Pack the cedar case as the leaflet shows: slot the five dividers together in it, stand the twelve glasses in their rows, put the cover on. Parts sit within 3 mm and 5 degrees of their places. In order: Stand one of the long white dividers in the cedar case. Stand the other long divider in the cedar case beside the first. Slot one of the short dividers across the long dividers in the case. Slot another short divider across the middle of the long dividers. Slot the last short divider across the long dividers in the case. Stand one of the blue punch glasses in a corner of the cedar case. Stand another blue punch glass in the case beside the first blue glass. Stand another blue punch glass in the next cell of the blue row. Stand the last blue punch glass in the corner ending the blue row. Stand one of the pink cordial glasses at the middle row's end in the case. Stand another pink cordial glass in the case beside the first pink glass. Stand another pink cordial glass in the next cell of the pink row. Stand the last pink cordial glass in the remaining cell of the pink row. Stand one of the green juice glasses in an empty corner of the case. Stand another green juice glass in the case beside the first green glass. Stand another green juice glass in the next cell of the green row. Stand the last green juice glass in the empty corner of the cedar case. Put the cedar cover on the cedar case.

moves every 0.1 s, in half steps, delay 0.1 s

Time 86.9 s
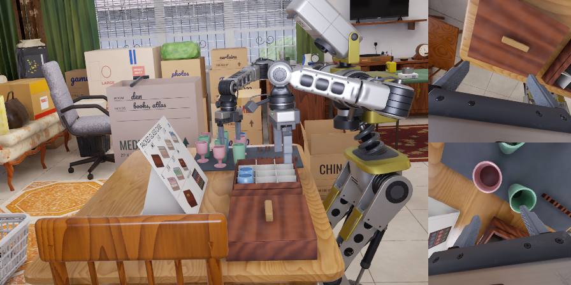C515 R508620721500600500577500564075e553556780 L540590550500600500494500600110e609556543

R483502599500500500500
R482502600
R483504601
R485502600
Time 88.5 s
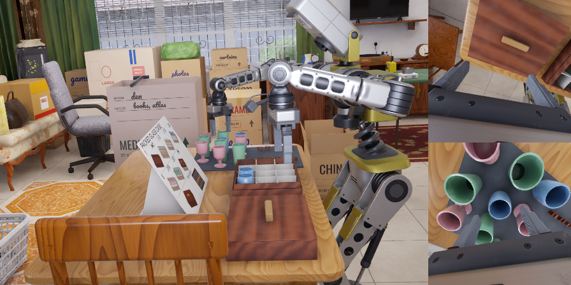C515 R501625768500600500577500564075e568559791 L540590550500600500494500600110e609555543

R501538501
R500528500
R500514500
hold
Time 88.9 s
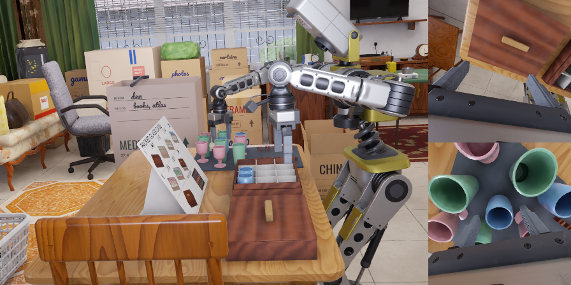C515 R501632768500600500576500565075e567561791 L540590550500600500494500600110e609555543

hold
R500500500500500500468
hold
hold
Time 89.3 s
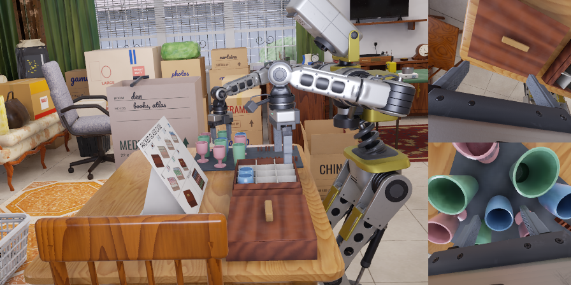C515 R501633768500600500576500565055e567561791 L540590550500600500494500600110e609555543

R500500500
hold
hold
R500478500
R500454500
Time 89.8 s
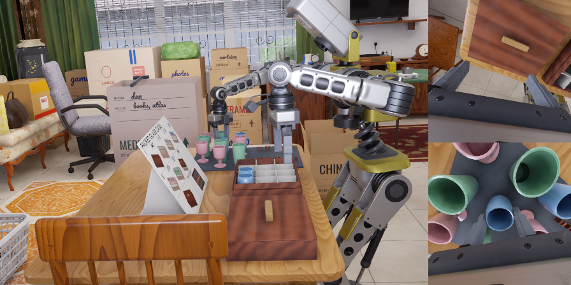C515 R501631768500600500576500565049e567561791 L540590550500600500494500600110e609555543

R500426500
R499408496
R503406477
R510418452
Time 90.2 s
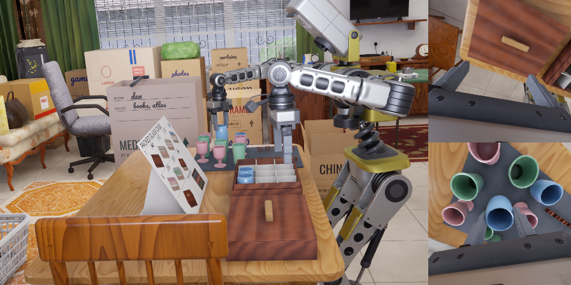C515 R501613766500600500576500565050e569557792 L540590550500600500494500600110e609555543

R516448424e482474487
R519480401
R521496394
R522500393
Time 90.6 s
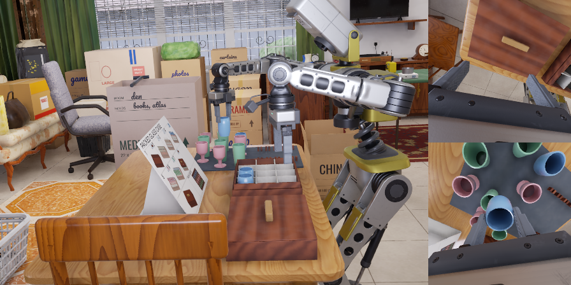C515 R505606746500600501576500565050e564553788 L540590550500600500494500600110e609555543

R521500392
R521500392
R522500393e452482452
R521500394
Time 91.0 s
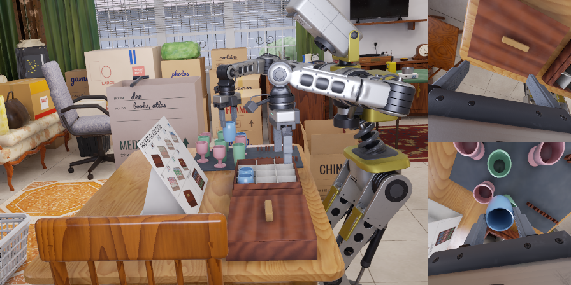C515 R510606722500600500576500565050e554550780 L540590550500600500494500600110e609555543

R521500394
R522500393
R522498393
R521498394
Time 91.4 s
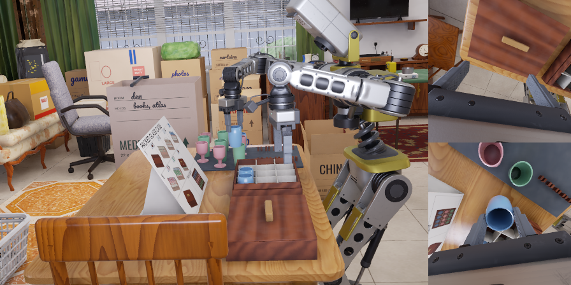C515 R515606699500600500576500565050e543548765 L540590550500600500494500600110e609555543

R521500394e460488414
R521500394e465488411
R521500397e472492413
R519504407
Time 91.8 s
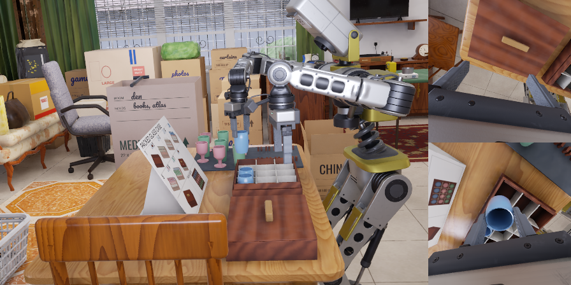C515 R520606675500600500576500565050e535546746 L540590550500600500494500600110e609554543

R511514437500502500500
R505524468
R502518490
R501506499
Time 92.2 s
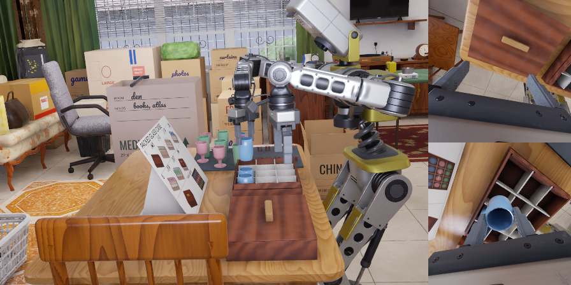C515 R522610666500600501577499564049e533548737 L540590550500600500494500600110e609554543

hold
hold
R499518501
R499542501
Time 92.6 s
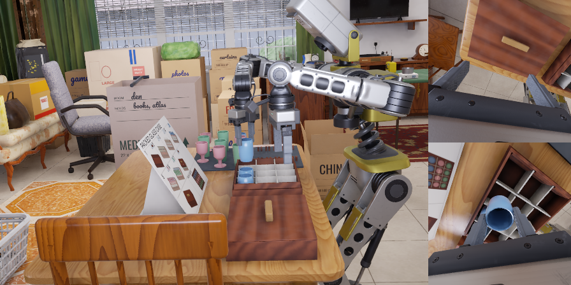C515 R522612666500600500577500564050e533548737 L540590550500600500494500600110e609554543

R499564501
R500574503
R500568503
R500554500
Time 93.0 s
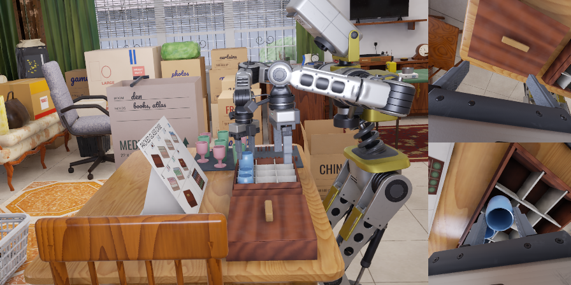C515 R522626667500600501577499564050e532556736 L540590550500600500494500600110e609554543

R500540500
R499526501501500499526
R499514501
R500504500
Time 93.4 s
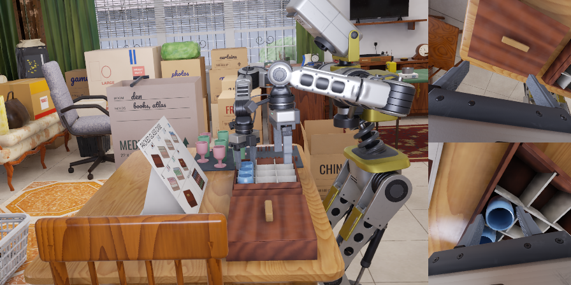C515 R522633667501600501577499564075e532560735 L540590550500600500494500600110e609554543

hold
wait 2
R500482500
R500462503
R501440516
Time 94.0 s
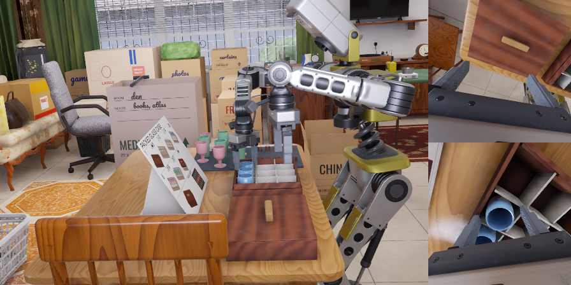C515 R522630667501600501577499564075e532558736 L540590550500600500494500600110e609555543

R502432534
R501454562e517464564
R502484589e523484583
R502498600500500500500e532496594
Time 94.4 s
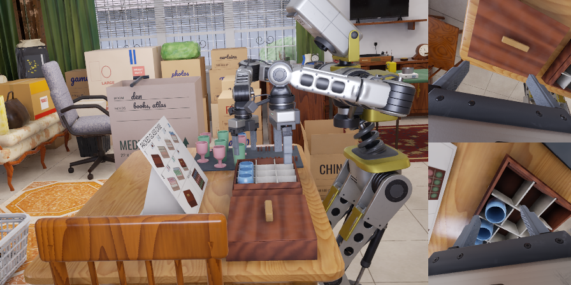C515 R522619677501600501577499564075e535551749 L540590550500600500494500600110e609555543

R503502602
R502502600
R500504602
R502504603500500500500
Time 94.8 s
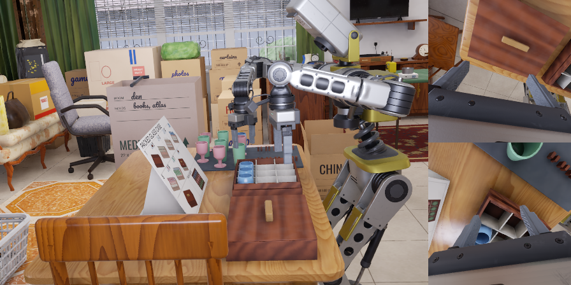C515 R522619700500600500577499564075e545552770 L540590550500600500494500600110e609555543

R503502602
R502502600
R500504602e568504560
R500504602
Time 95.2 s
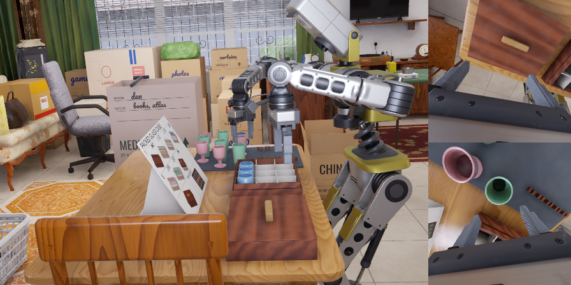C515 R522620722500600500577500564075e560554786 L540590550500600500494500600110e609555543

R502502600
R503502602500500500500
R502502603
R500502602
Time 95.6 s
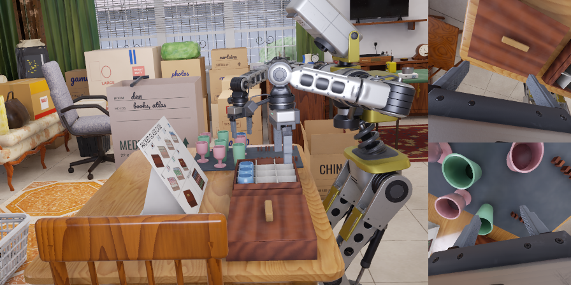C515 R523621745500600500577500564075e576558796 L540590550500600500494500600110e609555543

R502502600
R502502600
R502504600
R500504596
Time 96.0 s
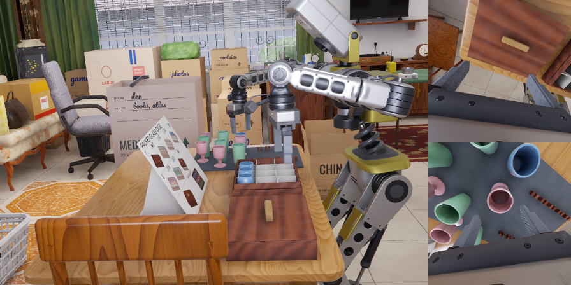C515 R523621768500600500577500564075e589561800 L540590550500600500494500600110e609555543

R501502588
R501502565
R500500544
R499500523
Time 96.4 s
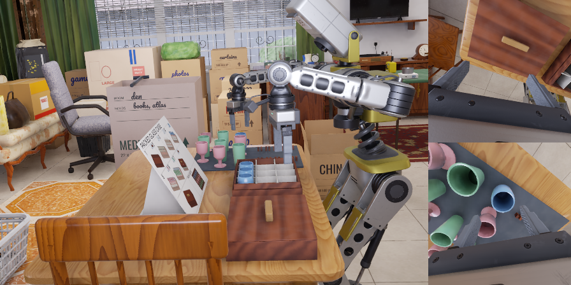C515 R523622784500600500577500564075e593562801 L540590550500600500494500600110e609555543

hold
hold
hold
R500512500
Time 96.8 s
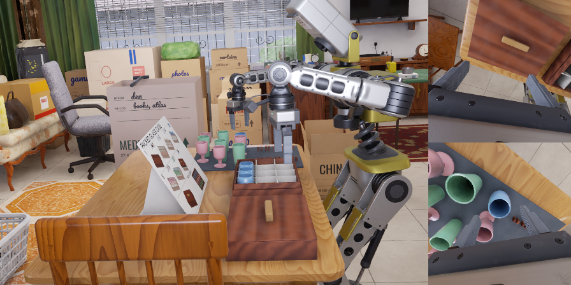C515 R523622786500600500577500564075e593562801 L540590550500600500494500600110e609555543

R500526500
R500538500
R500542500
R500536500
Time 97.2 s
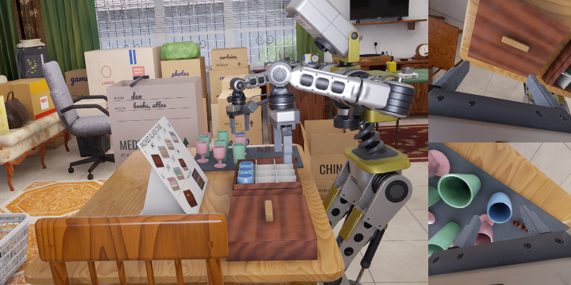C515 R523629786501600500577500564075e593563801 L540590550500600500494500600110e609555543

R500526500
R500514500
hold
hold
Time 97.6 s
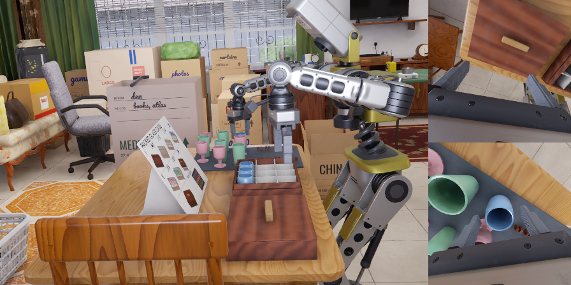C515 R523633786500600500577500564075e592563801 L540590550500600500494500600110e609555543

R500498500499500501468
hold
R500500500
hold
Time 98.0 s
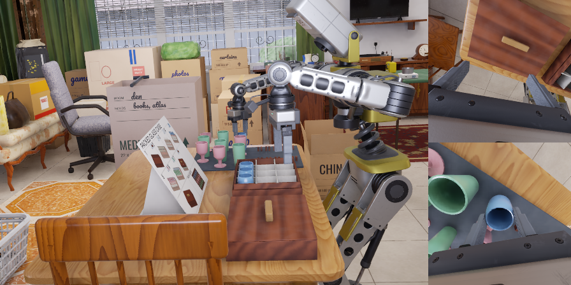C515 R523633786500600500577500564049e592563801 L540590550500600500494500600110e609555543

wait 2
R500480500
R500456500
R500426500
R500408497
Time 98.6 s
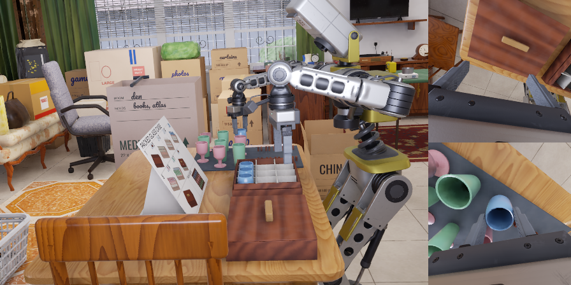C515 R523623786500600500577501564049e594563801 L540590550500600500494500600110e609555543

R499406476
R498418452
R499448424e472484494
R501480402e466482491
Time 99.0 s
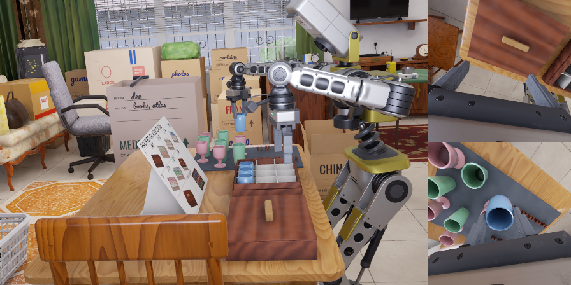C515 R523606776500600500577501564049e591560800 L540590550500600500494500600110e609555543

R500496392e458482488
R500500392e452480485
R500500392
R500500392
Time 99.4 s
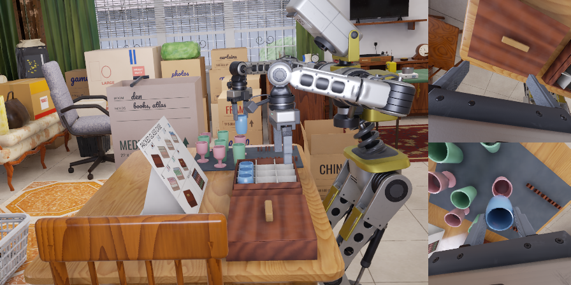C515 R523606753500600500577500564049e580556797 L540590550500600500494500600110e609555543

R501500391
R498500391
R498500391
R500498392e424474440
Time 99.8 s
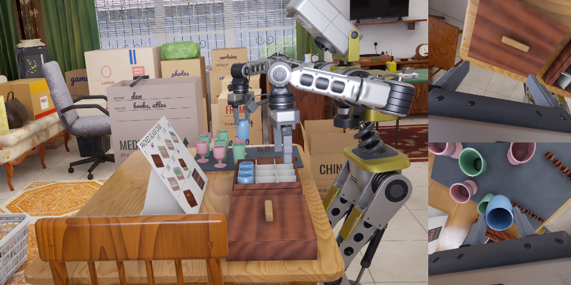C515 R523606728500600500577500564049e564552788 L540590550500600500494500600110e609554543

R500498392500500500500e427472435
R500500392e430480429
R500500392e433486421
R500498392e440484416
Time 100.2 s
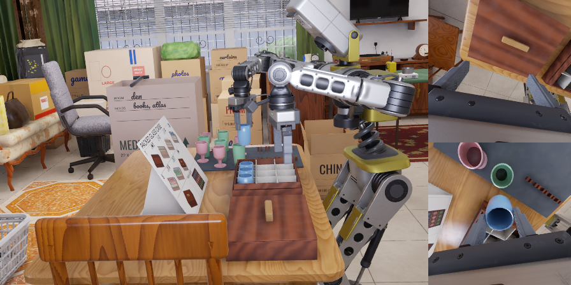C515 R523606704500600500577500564049e548547772 L540590550500600500494500600110e609554543

R501500397e447488412
R499504407e457496420
R499516438e472502441
R499524467
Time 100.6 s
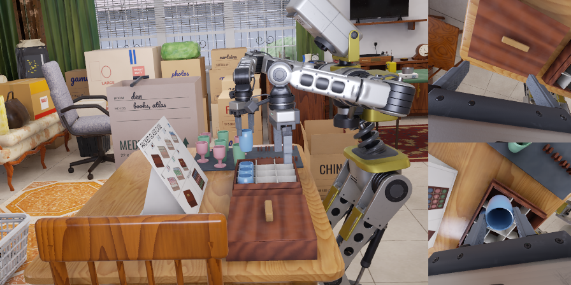C515 R524608685500600500577500564049e539545755 L540590550500600500494500600110e609554543

R500518489
hold
hold
hold
R499518501
